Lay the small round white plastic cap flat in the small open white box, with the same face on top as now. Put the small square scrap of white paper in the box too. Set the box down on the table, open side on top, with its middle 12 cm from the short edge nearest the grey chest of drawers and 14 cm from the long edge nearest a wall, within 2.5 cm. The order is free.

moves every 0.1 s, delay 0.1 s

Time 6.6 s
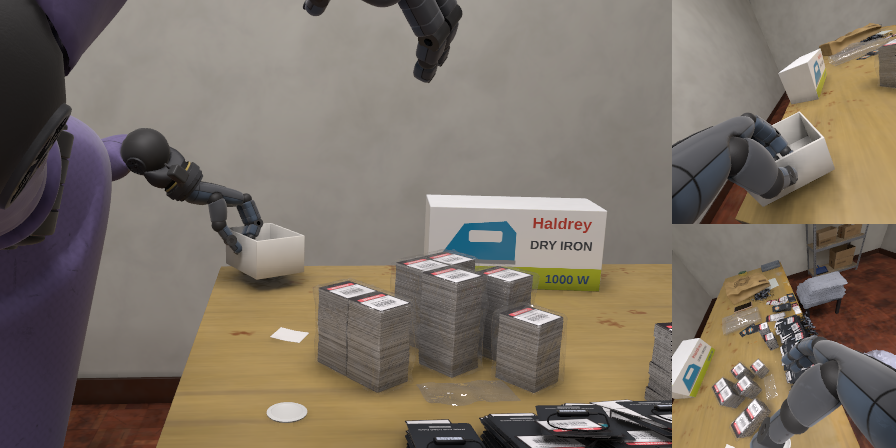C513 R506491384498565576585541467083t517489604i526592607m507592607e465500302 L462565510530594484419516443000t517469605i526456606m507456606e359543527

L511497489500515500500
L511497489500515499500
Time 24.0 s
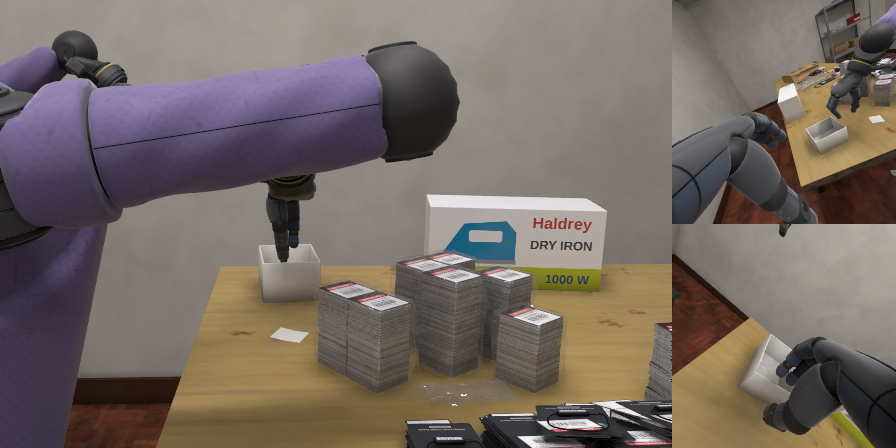C513 R483559480505599510506490599036t517515606i526566607m507566607e511505387 L425528527521594474404516479083t517511604i526408607m507408607e326523533

R507518453496513503500
R506519459494512503500
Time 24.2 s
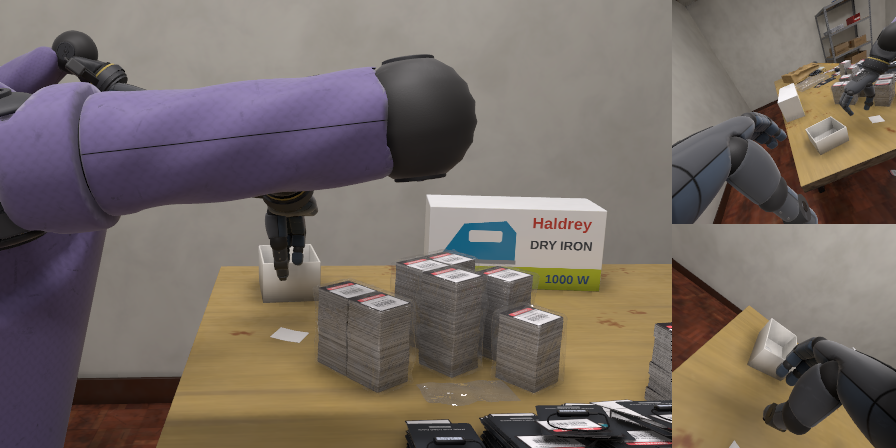C513 R485564467504600507519492598036t517514606i526566607m507566607e513509374 L425528527521594474403516479083t517511604i526408607m507408607e326523533

R504519466494510503500e500506481
R503514476495507503500
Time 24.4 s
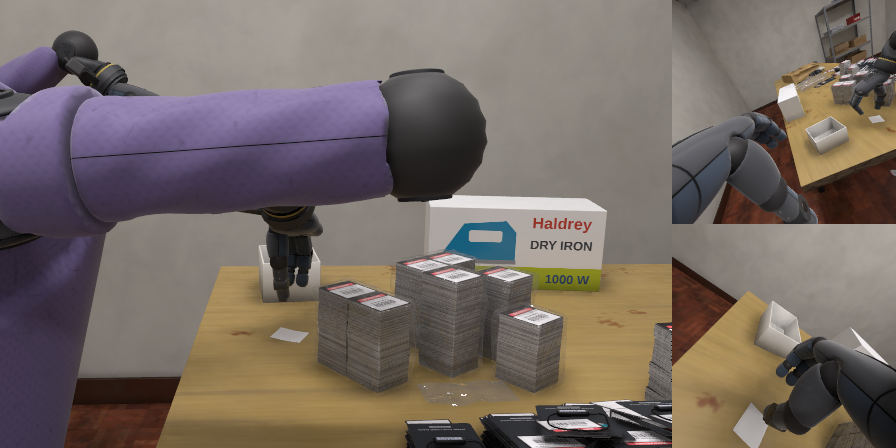C513 R486568459502600503527497596036t517514606i526566607m507566607e513510369 L425528527521594474403516479083t517511604i526408607m507408607e326523533

R502508485497505502500
R500503492
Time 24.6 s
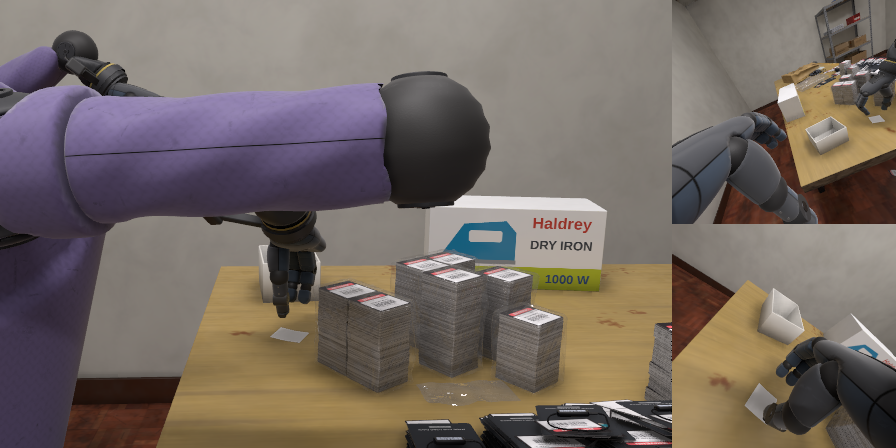C513 R486570456500600501530499595036t517514606i526566607m507566607e513511367 L425528527521594474403516479083t517511604i526408607m507408607e326523533

hold
hold
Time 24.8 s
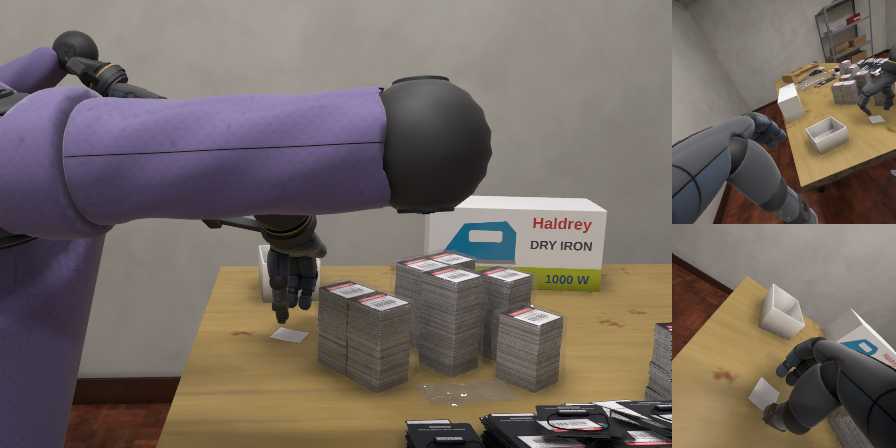C513 R486571455500600500531500595036t517514606i526566607m507566607e513511366 L425528527521594474403516479083t517511604i526408607m507408607e326523533

R500499500
R500500500
R500505501
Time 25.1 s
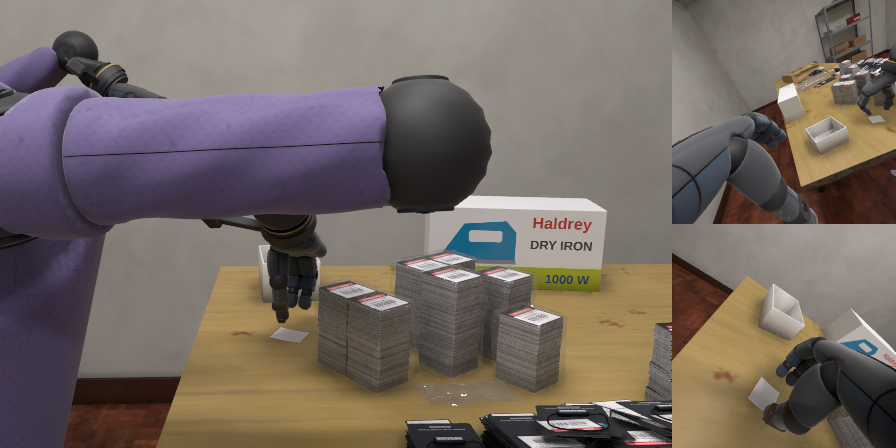C513 R486571455500600500531500595036t517514606i526566607m507566607e513511366 L425528527521594474403516479083t517511604i526408607m507408607e326523533

R500511501499500500500
R500515501
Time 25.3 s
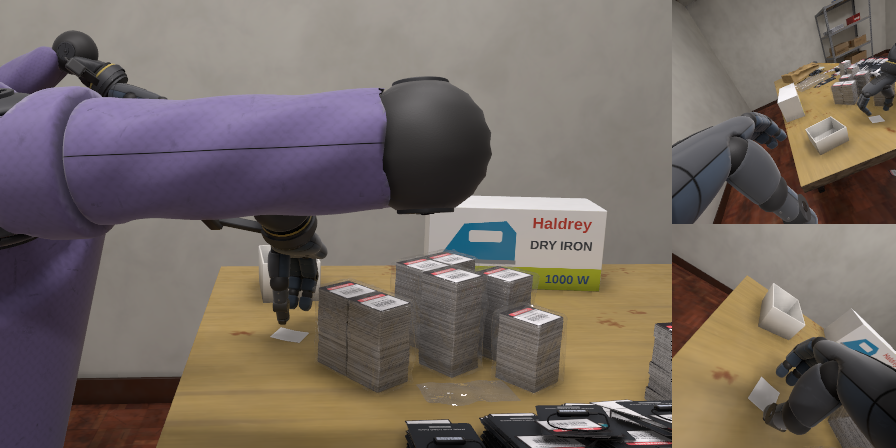C513 R486572456500600500531500595036t517514606i526566607m507566607e513512367 L425528527521594474403516479083t517511604i526408607m507408607e326523533

R499517501t500506500i500495500m500495500
R499514500
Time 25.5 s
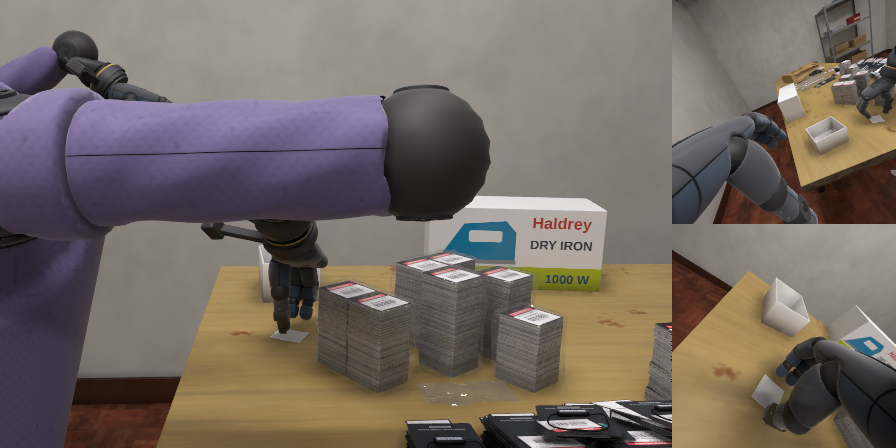C513 R487575456500600499531501595036t517514606i526566607m507566607e513513368 L425528527521594474403516479083t517511604i526408607m507408607e326523533

R500508500t500506500i500495500m500495500
Rt500505500i500495500m500495500
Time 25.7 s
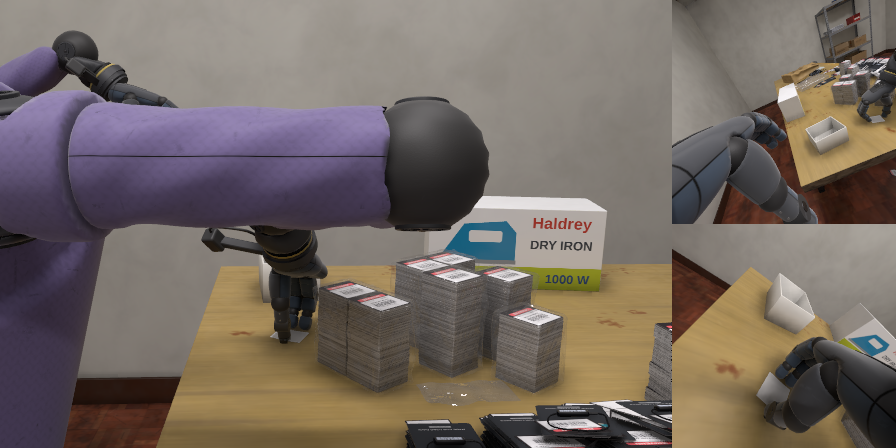C513 R487578457500600500531500595030t517518606i526563606m507563606e513515368 L425528527521594474403516479083t517511604i526408607m507408607e326523533

Ri500495500m500495500
R499507497i500495500m500495500
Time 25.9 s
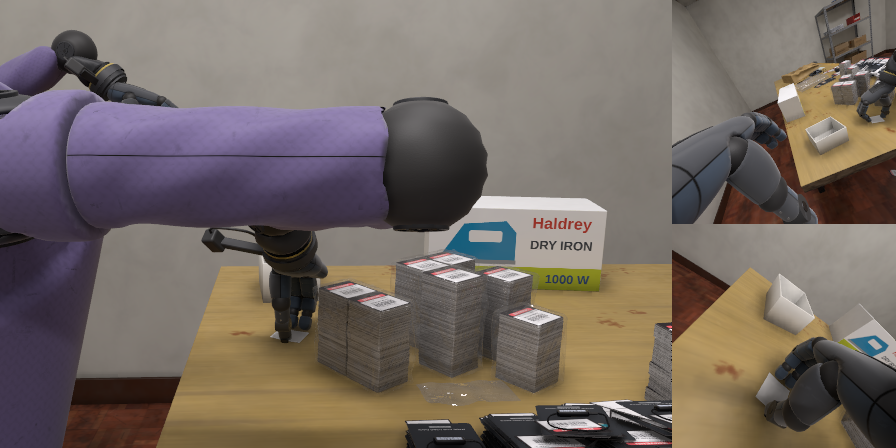C513 R487578457500600500531500595028t517518606i526561606m507561606e513515369 L425528527521594474404516479083t517511604i526408607m507408607e326523533

Rt500506500i500495500m500495500
Ri500495500m500495500
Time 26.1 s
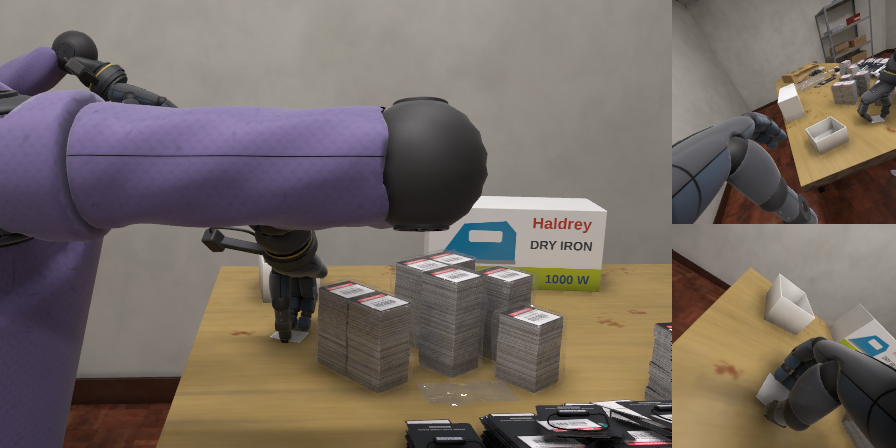C513 R486578457500600500531500595025t517518606i526559606m507559606e513515369 L425528527521594474404516479083t517511604i526408607m507408607e326523533

Rt500507499i500495500m500495500
Rt500508499i500495500m500495500
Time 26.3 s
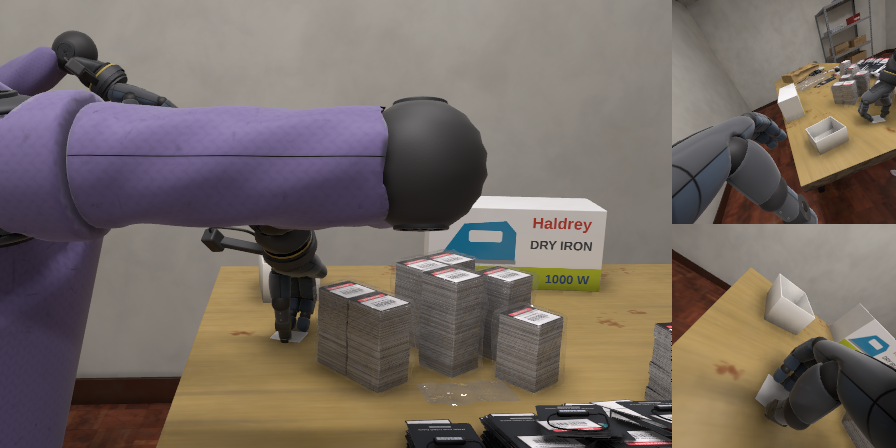C513 R486578457500600500531500595022t516519606i526556606m507556606e513515369 L425528527521594474404516479083t517511604i526408607m507408607e326523533

Ri500495500m500495500
R500506498i500495500m500495500
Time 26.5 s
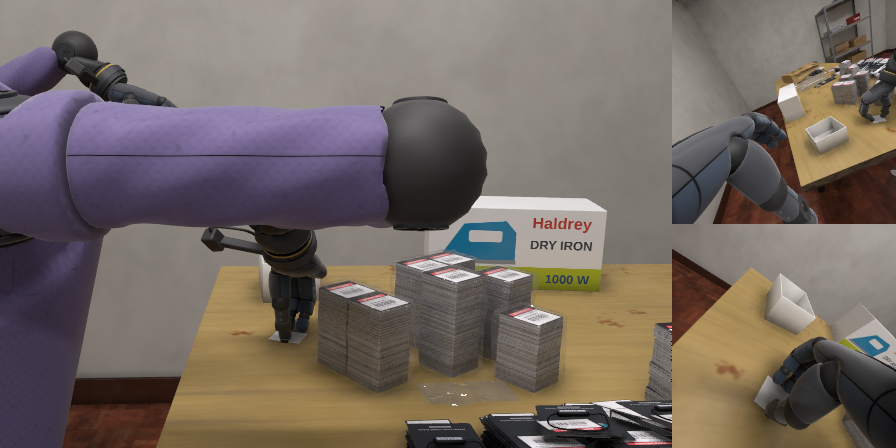C513 R486578457500600499531501595018t516519606i526553606m507553606e513515369 L425529527521594474403516479083t517511604i526408607m507408607e326523533

R500505498t501509499i500495500m500495500
R501504498i500495500m500495500
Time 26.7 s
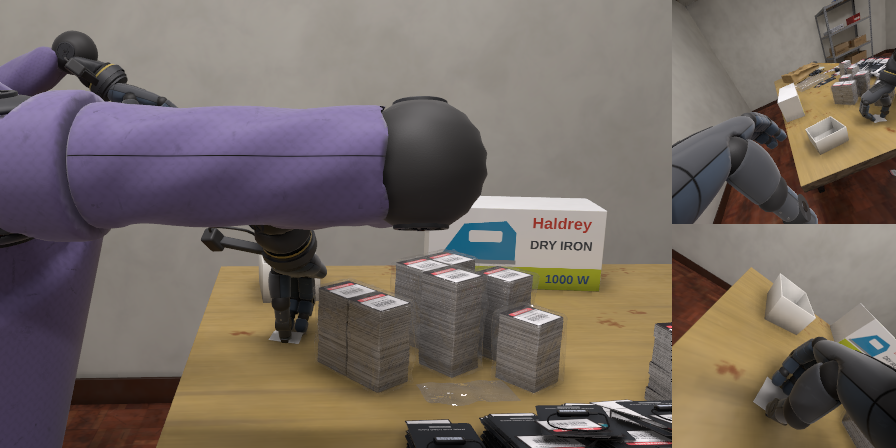C513 R486578457500600499531501595016t516520606i526551606m507551606e513515369 L425529527521594474403516479083t517511604i526408607m507408607e326523533

R501503498t501509499i500495500m500495500
Rt500509499i500495500m500495500
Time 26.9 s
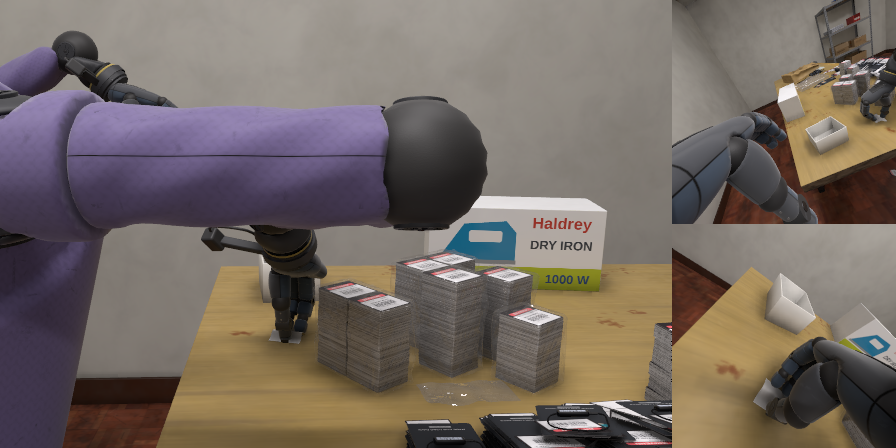C513 R486578457500600499531501595012t516521606i526548606m507548606e513515369 L425529527521594474403516479083t517511604i526408607m507408607e326523533

R500502498t500509499i500495500m500495500
R500499498i500495500m500495500
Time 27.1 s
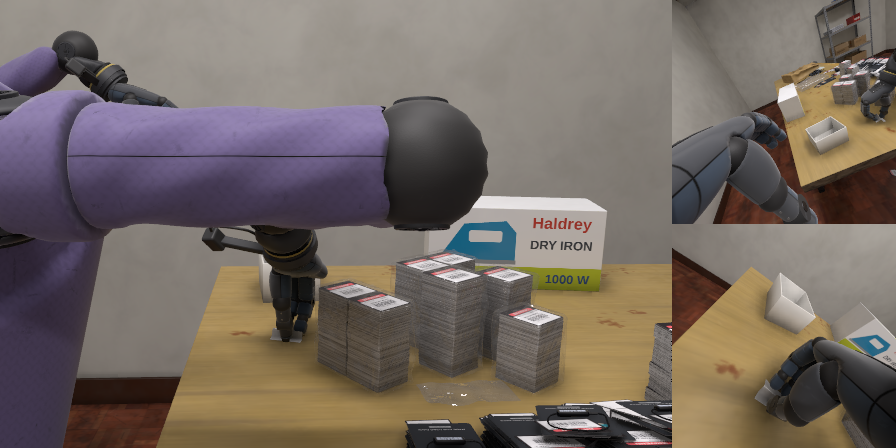C513 R486578457500600499531501595007t517523606i526545606m507545606e513515369 L425529527521594474403516479083t517511604i526408607m507408607e326523533

R500494499t500508499
R499487499t500507500
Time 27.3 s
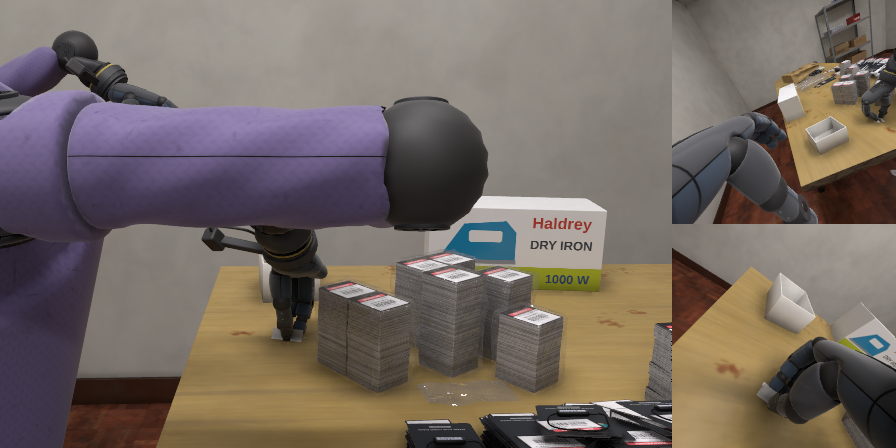C513 R486578456500600499531501595000t517527606i526543607m507543607e513515368 L425529527521594474403516479083t517511604i526408607m507408607e326523533

R499482499
R499484499t500507500e499490501
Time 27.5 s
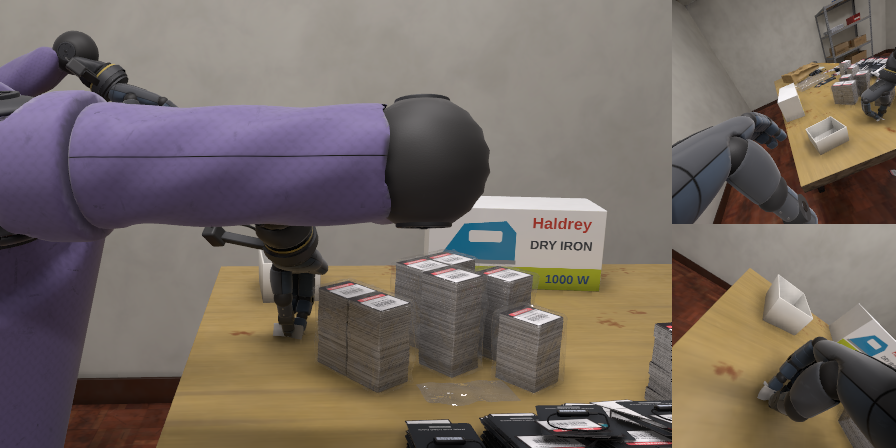C513 R487576456500600499531501595000t517529606i526542607m507542607e513514368 L425529527521594474403516479083t517511604i526408607m507408607e326523533

R500488499t500509499
R500493499t500507499
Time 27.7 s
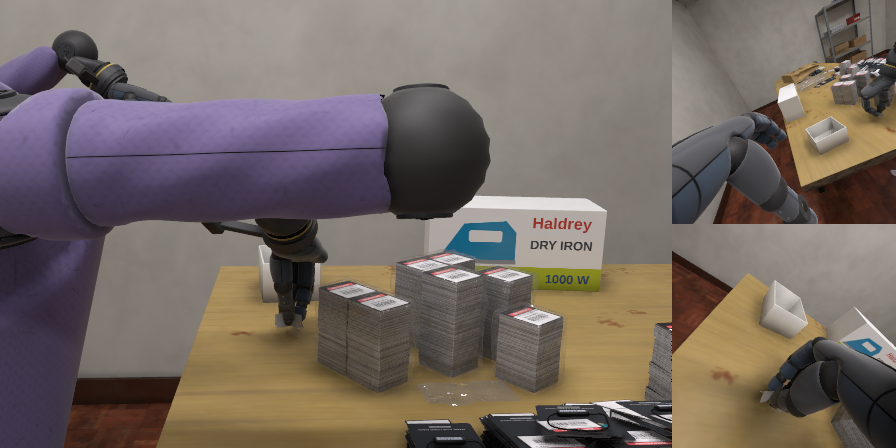C513 R486572456500600499531501595000t516531607i526542607m507542607e513512367 L425528527521594474403516479083t517511604i526408607m507408607e326523533

Rt501510497i500493497m500495498
R499498500t502516494i500489494m500492496
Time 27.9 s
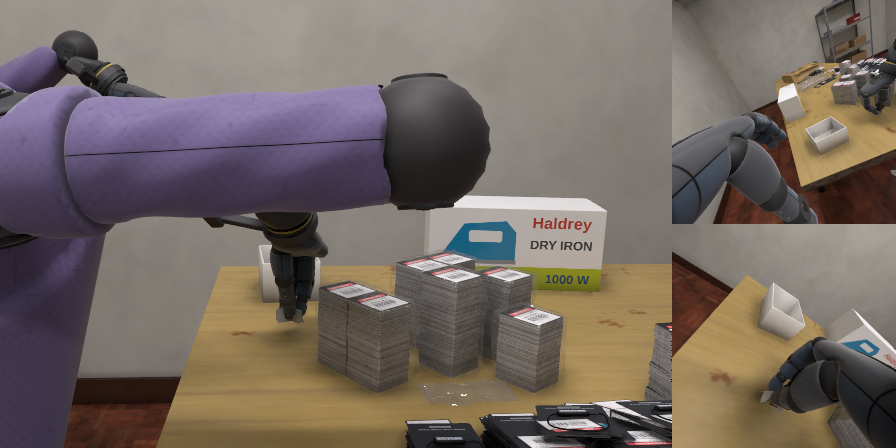C513 R487571456500600499531501595000t516532607i526543608m507543608e513511367 L425528527521594474404516479083t517511604i526408607m507408607e326523533

Rt502519492i500487493m500491496
hold
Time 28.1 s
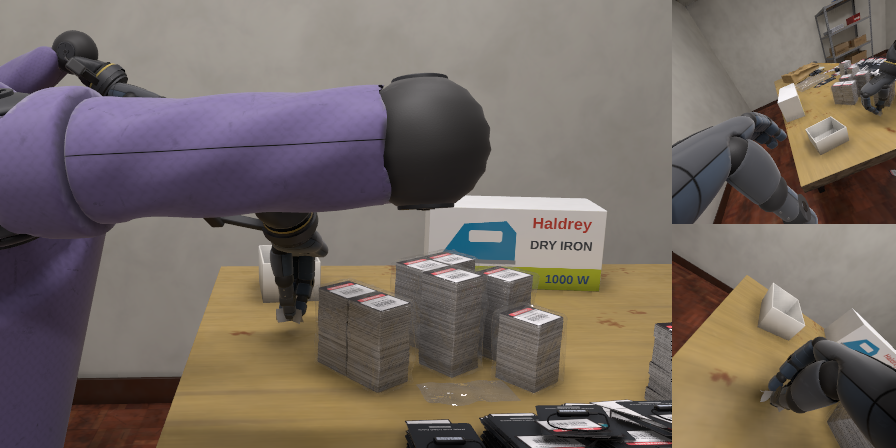C513 R486571456500600499531501595000t516532607i526542607m507542608e513511367 L425528527521594474403516479083t517511604i526408607m507408607e326523533

hold
R499497504501499499500
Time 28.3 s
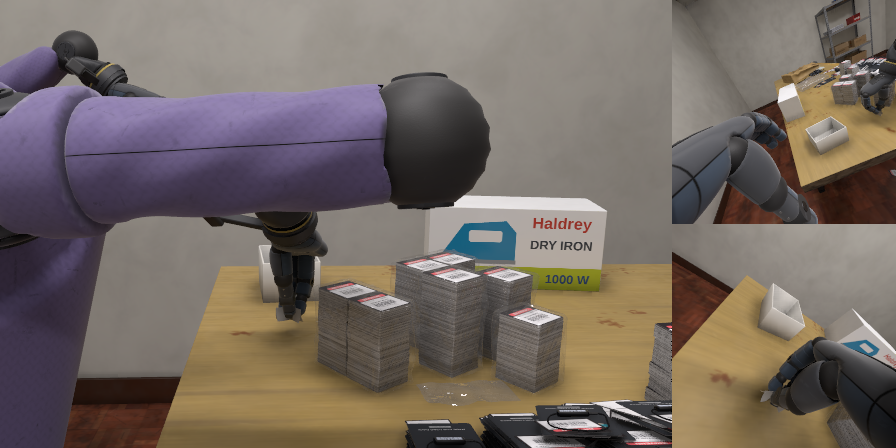C513 R486570456500600499531501595000t516532607i526542607m507542607e513511367 L425528527521594474403516479083t517511604i526408607m507408607e326523533

R499494510503497499500
R499489518505494498500
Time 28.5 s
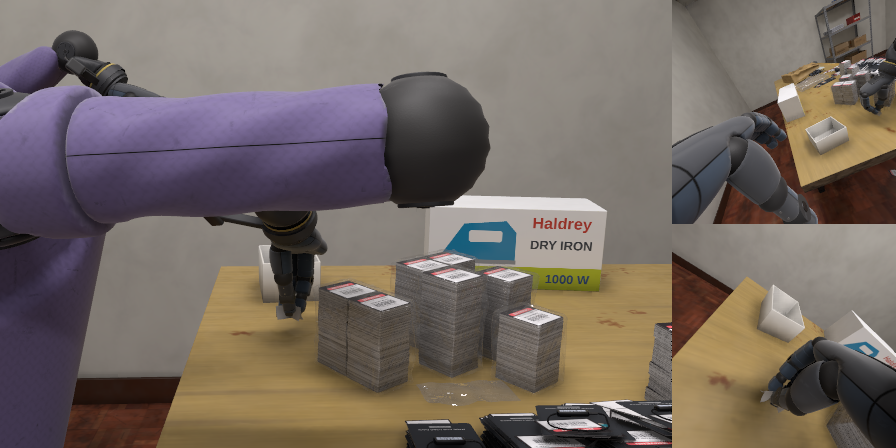C513 R486570458501600500530500595000t516532607i526542607m507542607e513511368 L425528527521594474403516479083t517511604i526408607m507408607e326523533

R498485526507492497500
R498481534508490496500
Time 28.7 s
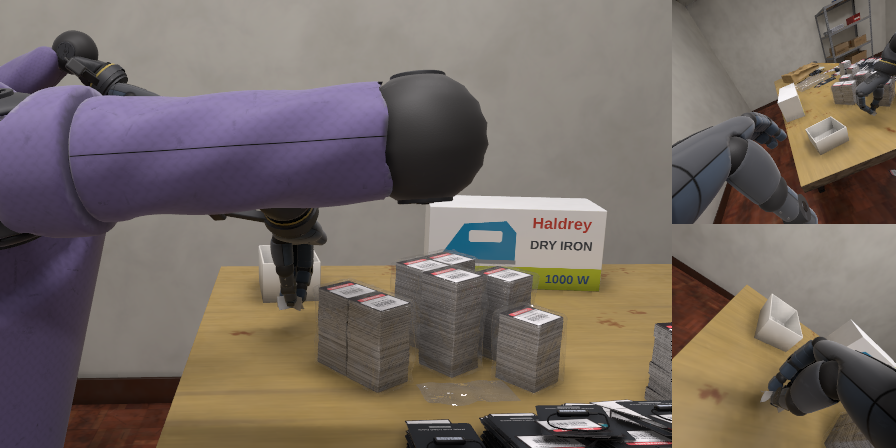C513 R486567463502600504525495597000t516532607i526542607m507542607e513510370 L425528527521594474403516479083t517511604i526408607m507408607e326523533

R498479538509488496500
R498480541507488498500e497491528
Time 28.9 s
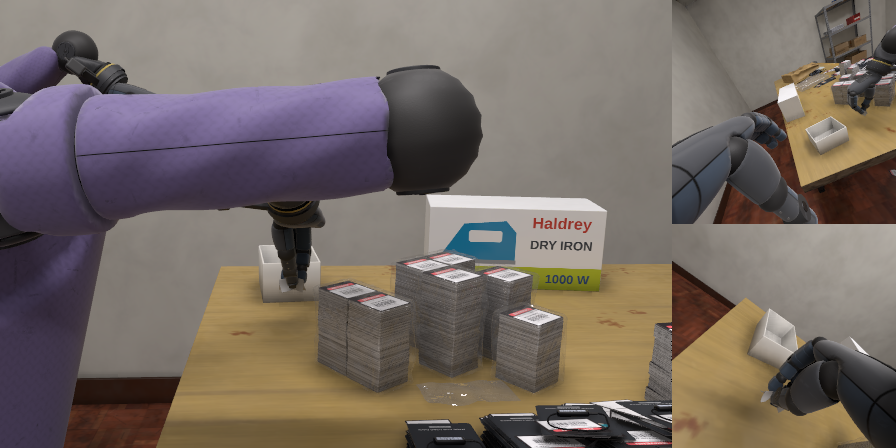C513 R486562473505599513514487598000t516532607i526542607m507542607e513509377 L425528527521594474403516479083t517511604i526408607m507408607e326523533

R498483542505488499500e495490532
R498487544502487500500
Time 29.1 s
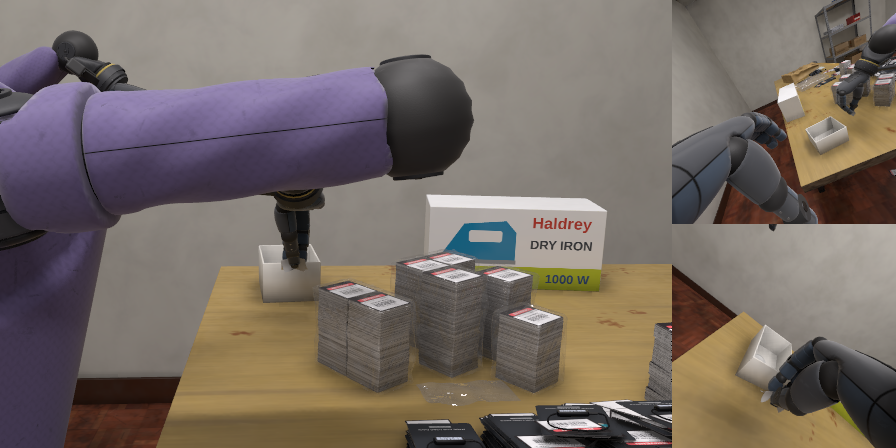C513 R486559481504599515507484598000t516532607i526542607m507542607e512507380 L425529527521594474403516479083t517511604i526408607m507408607e326523533

R498490544499487501500
R499494540498489501500
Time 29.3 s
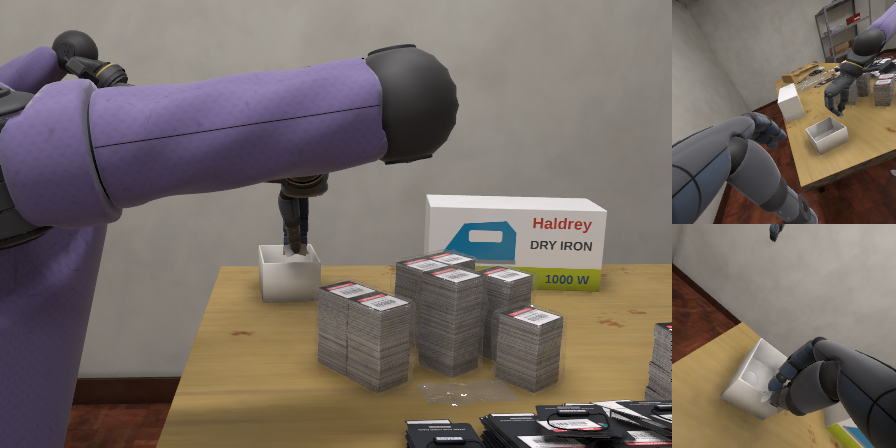C513 R486557491503599516497484599000t516532607i526542607m507542607e511505388 L425528527521594474403516479083t517511604i526408607m507408607e326523533

R499496534498490501500
R499498524498493501500
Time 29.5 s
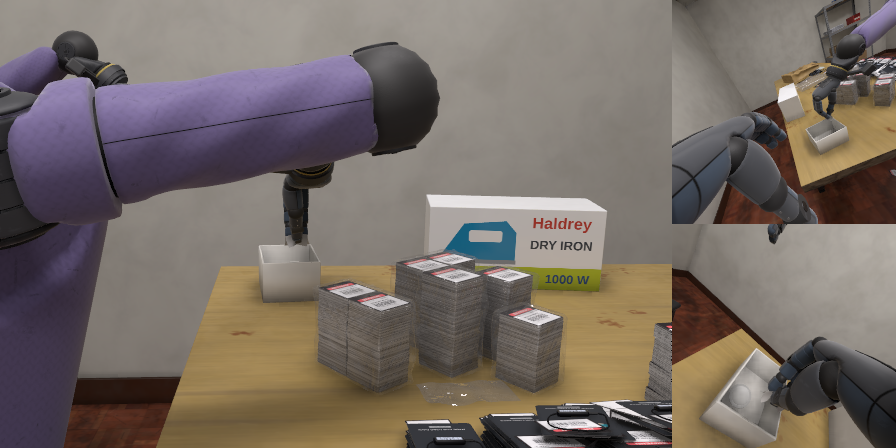C513 R485556499500599514489486598000t516532606i526542607m507542607e508504397 L425529527521594474403516479083t517511604i526408607m507408607e326523533

R499498515499495501500
R500498506
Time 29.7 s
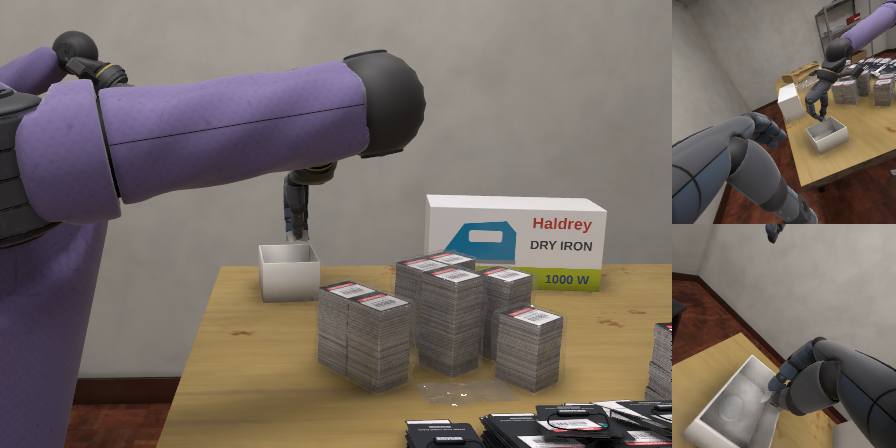C513 R485556504499599512485488598000t516532606i526542607m507542607e506506403 L425529527521594474403516479083t517511604i526408607m507408607e326523533

R500499501
hold
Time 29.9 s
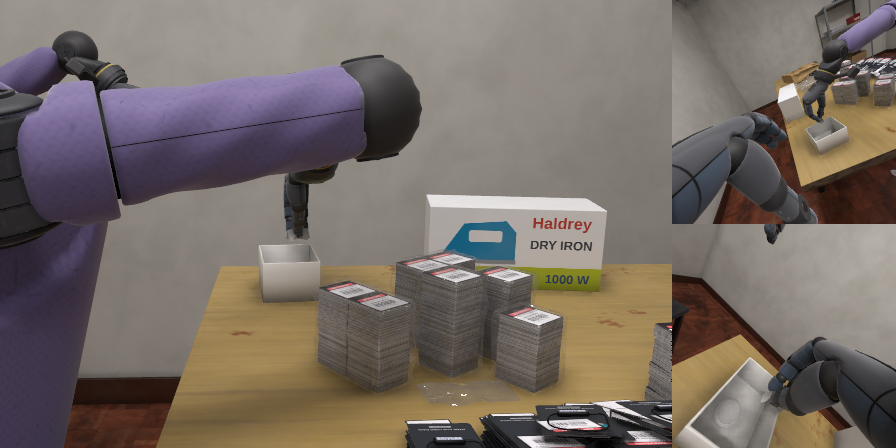C513 R485556505498599512483488598000t516532606i526542607m507542607e506507404 L425528527521594474404516479083t517511604i526408607m507408607e326523533

hold
R499506498
R499514498
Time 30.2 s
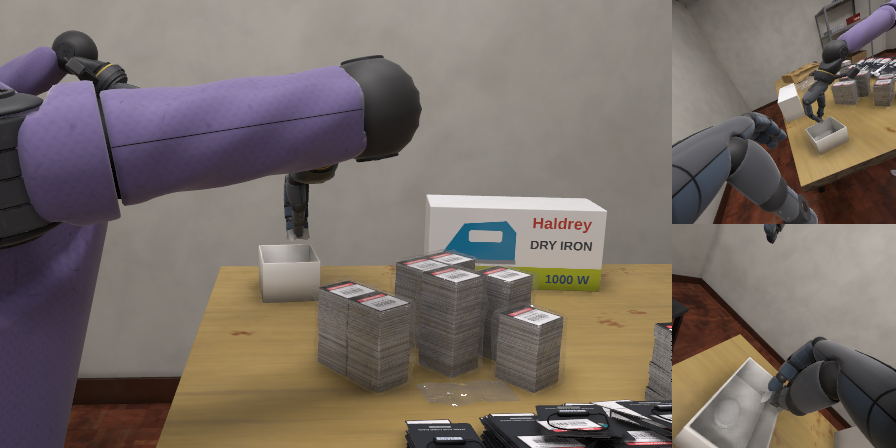C513 R485556505498599512483488598000t516532606i526542607m507542607e506507405 L425528527521594474404516479083t517511604i526408607m507408607e326523533

R500523498e499509505
R500529498
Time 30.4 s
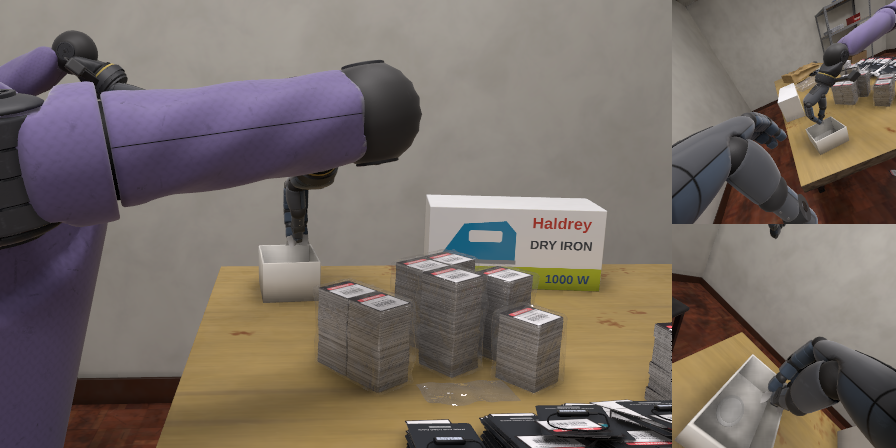C513 R485560505498599512483488598000t516532606i526542607m507542607e506509405 L425528527521594474404516479083t517511604i526408607m507408607e326523533

R499529498500500500500
R499526499
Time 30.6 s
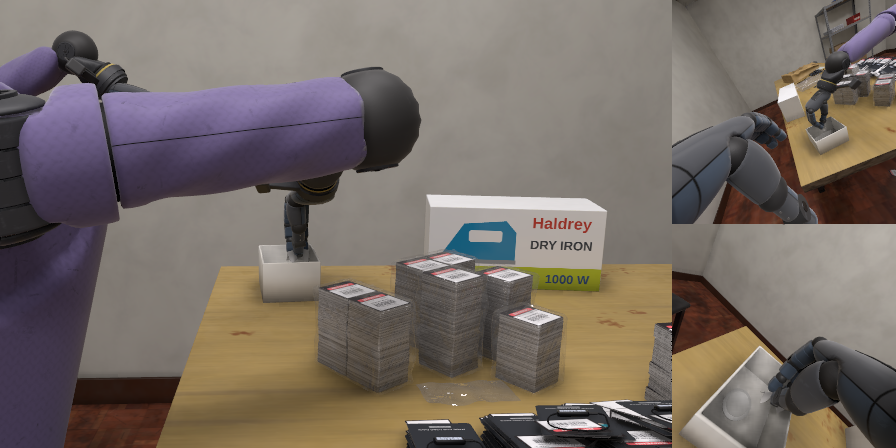C513 R485566505498599512483488598000t516532606i526542607m507542607e506510405 L425528527521594474404516479083t517511604i526408607m507408607e326523533

R499518499
R499509499
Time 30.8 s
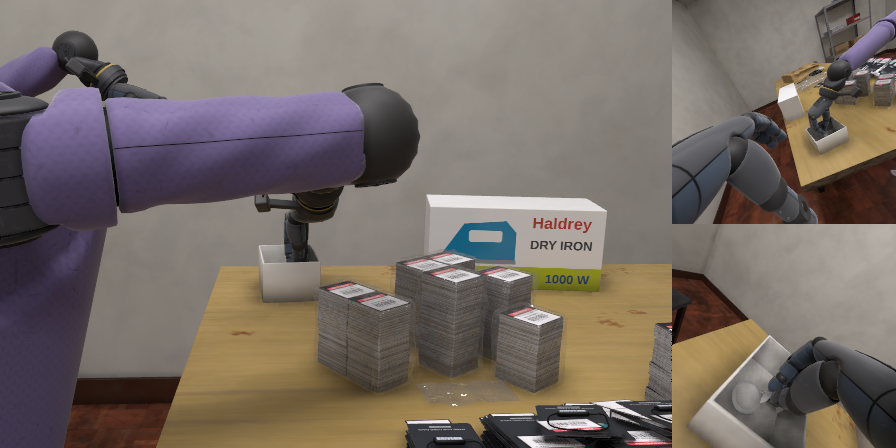C513 R485573505498599512483488598000t516532606i526542607m507542607e506515406 L425529527521594474403516479083t517511604i526408607m507408607e326523533

R500503498t502512495i500495496m500498498
R500500498t501500498i500507498m500509500
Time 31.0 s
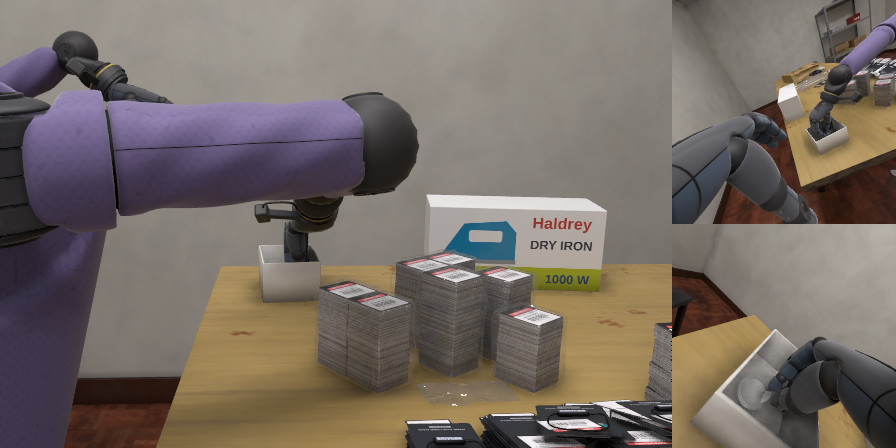C513 R485575505498599512483488598000t516532606i526542607m507542607e506515406 L425528527521594474403516479083t517511604i526408607m507408607e326523533

Rt501492499i500515500m500517501
Rt500490500i500515500m500514500
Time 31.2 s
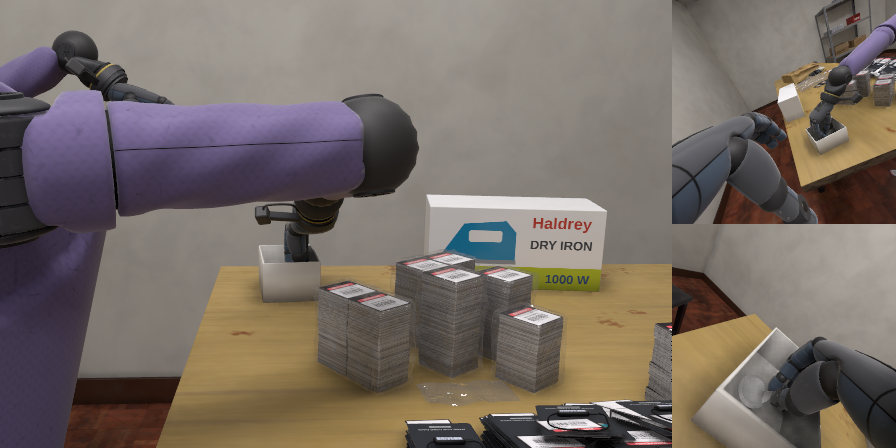C513 R485575505498599512483488598000t517533605i526545606m507545606e506515406 L425528527521594474403516479083t517511604i526408607m507408607e326523533

Ri500511500m500511500
Rt500495500i500504499m500504499
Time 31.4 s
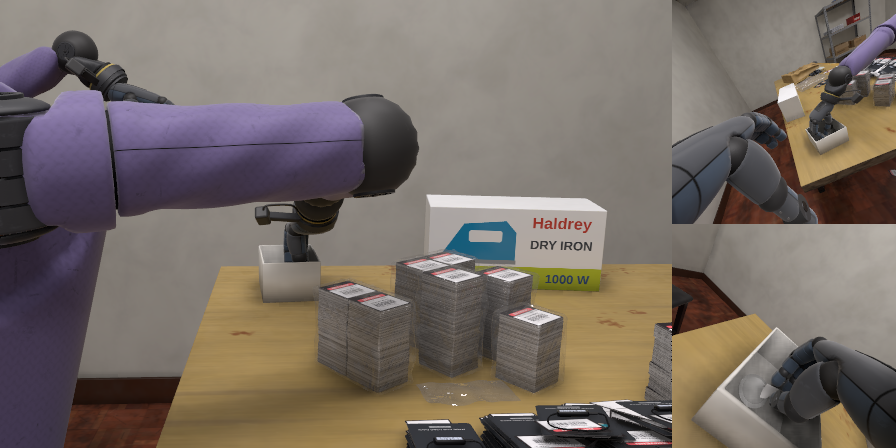C513 R485575505498599512483488598015t517526606i526556607m507556607e506515406 L425528527521594474403516479083t517511604i526408607m507408607e326523533

hold
hold
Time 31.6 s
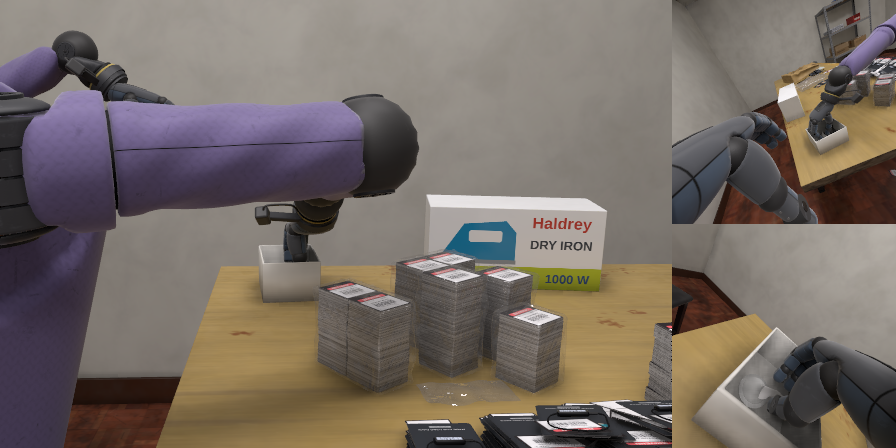C513 R485575505498599512483488598019t516523606i526558607m507558607e506515406 L425528527521594474403516479083t517511604i526408607m507408607e326523533

Ri500499500m500499500
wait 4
R498499499
hold
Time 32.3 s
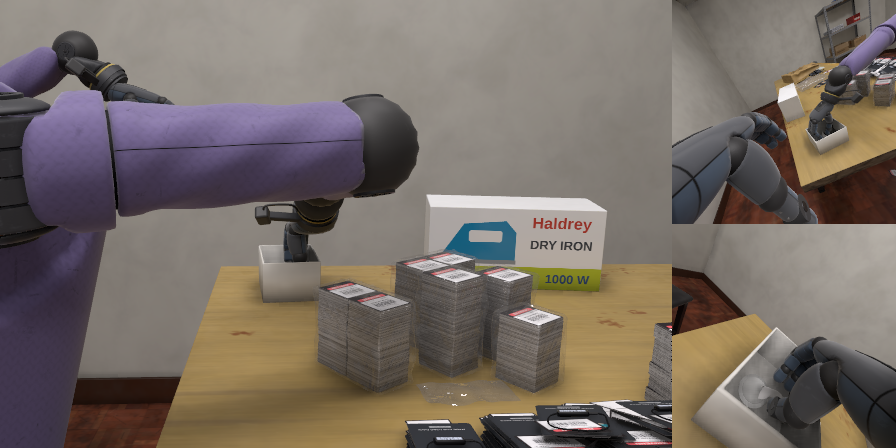C513 R485575505498599512483488598019t517523605i526557606m507557606e506515406 L425528527521594474403516479083t517511604i526408607m507408607e326523533

hold
hold
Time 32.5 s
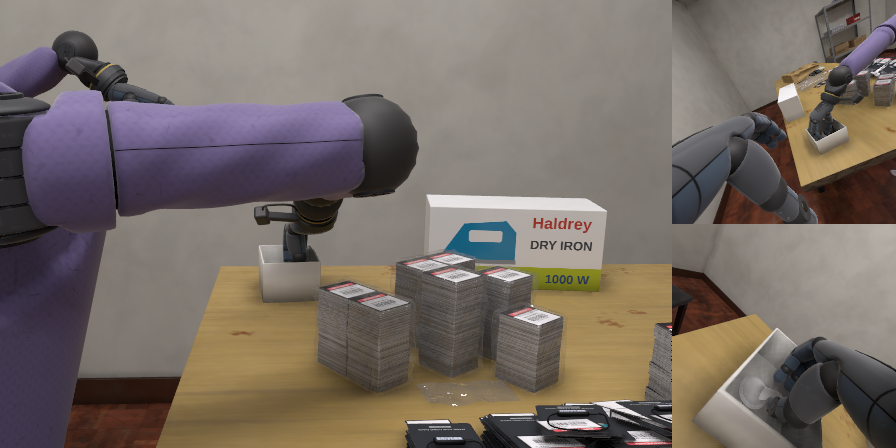C513 R485575505498599512483488598019t517523605i526557606m507557606e506515406 L425528527521594474403516479083t517511604i526408607m507408607e326523533

R500492499
R499484499t500494500i500507500m500507500
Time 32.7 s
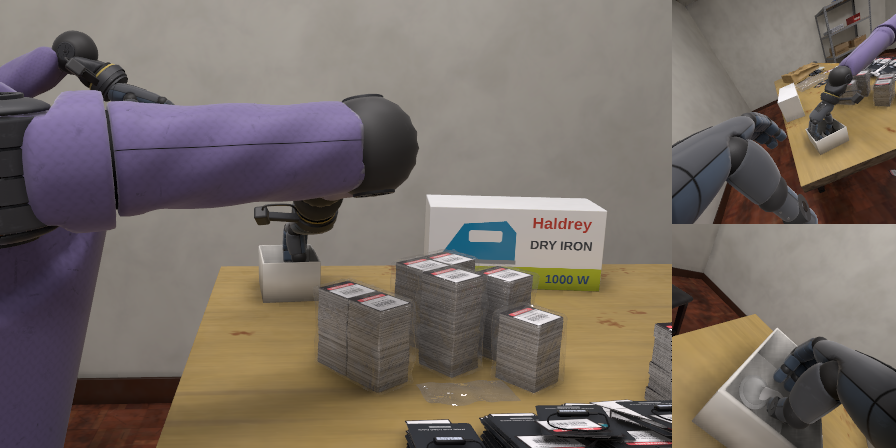C513 R485575505498599512483488598019t517523605i526557606m507557606e506515406 L425529527521594474403516479083t517511604i526408607m507408607e326523533

R499473497t500482500i500519500m500518500
R498465494t500471500i500530500m500525501e501483495
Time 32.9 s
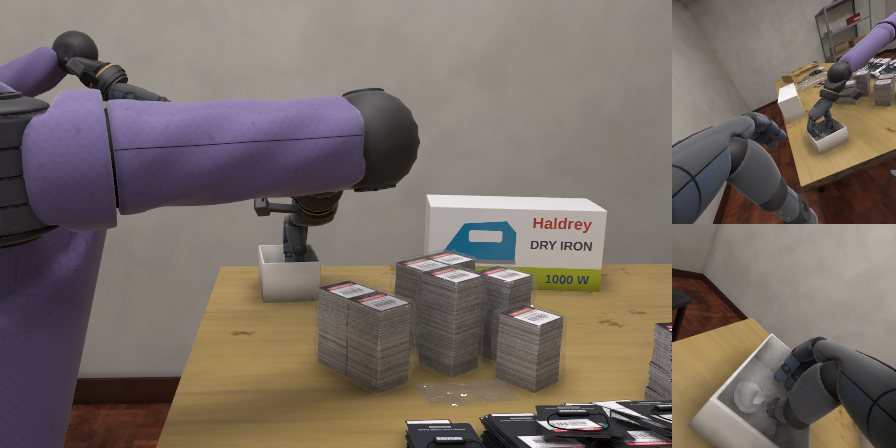C513 R485571505498599512483488598024t517520605i526560607m507560607e506514406 L425529527521594474403516479083t517511604i526408607m507408607e326523533

R497460488502500499500t500473499i500529500m500527500e503477488
R495458479504500498500m500519499
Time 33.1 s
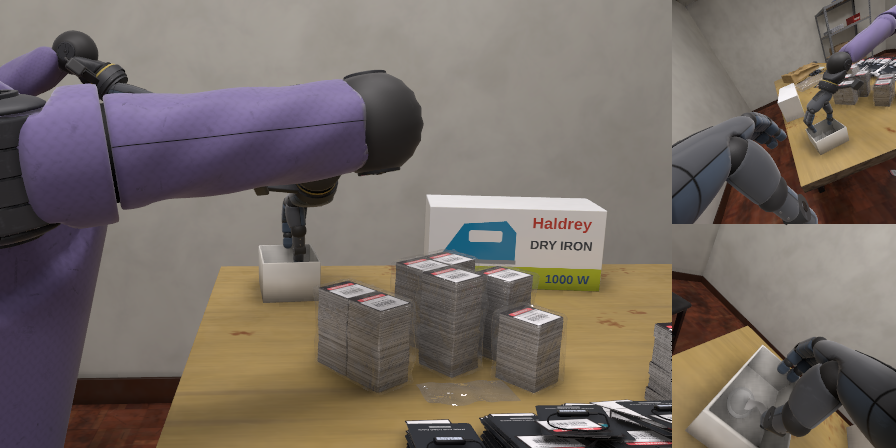C513 R484560503499599513483487598068t517499606i526582607m507582607e507507402 L425528527521594474403516479083t517511604i526408607m507408607e326523533

R493461468505500498500t500490498i500510499m500510499
R491465461506500498500
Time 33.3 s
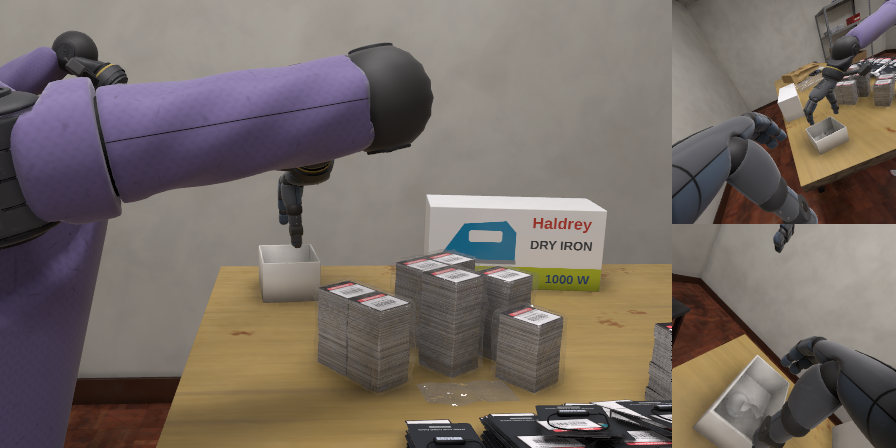C513 R484553498500599516483484597082t517492605i526590607m507590607e508504399 L425529527521594474403516479083t517511604i526408607m507408607e326523533

R490468457507500497500
R489469455507500497500
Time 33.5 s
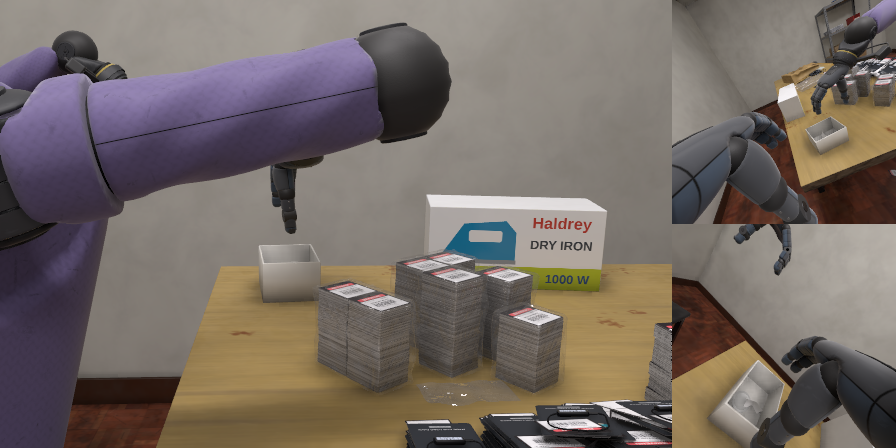C513 R481544487503597523483478596083t517489604i526591606m507591606e510500385 L425528527521594474403516479083t517511604i526408607m507408607e326523533

R490473459507500498500
R492477467506499498500
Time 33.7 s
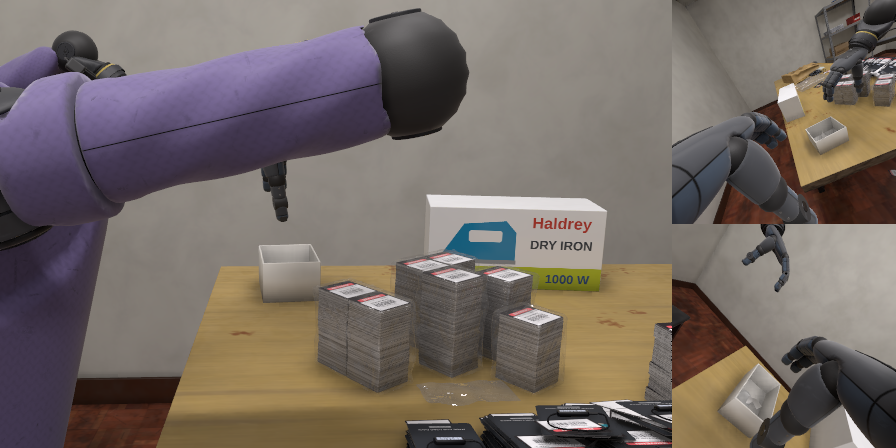C513 R479538478505596529482473595083t517489604i526592606m507592606e511499375 L425528527521594474404516479083t517511604i526408607m507408607e326523533

R494484476504499498500e499497478
R495489484502500499500e499497486
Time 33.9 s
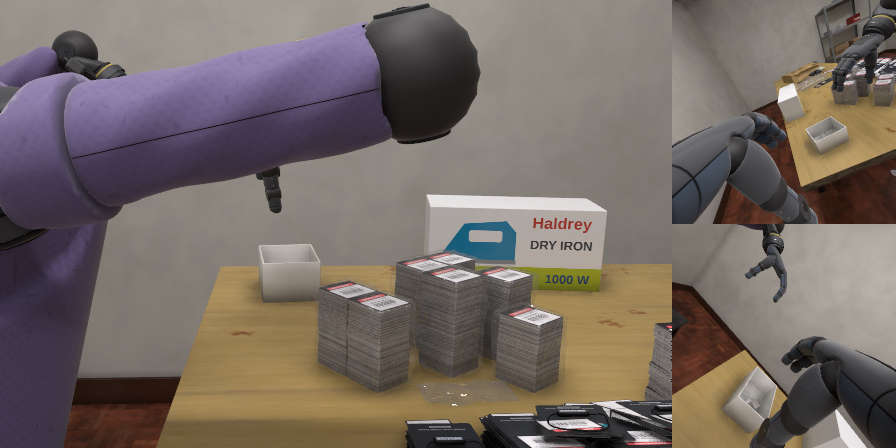C513 R478534473506595532481470593083t517489604i526592606m507592606e511499369 L425528527521594474403516479083t517511604i526408607m507408607e326523533

R497494492e499498496
hold
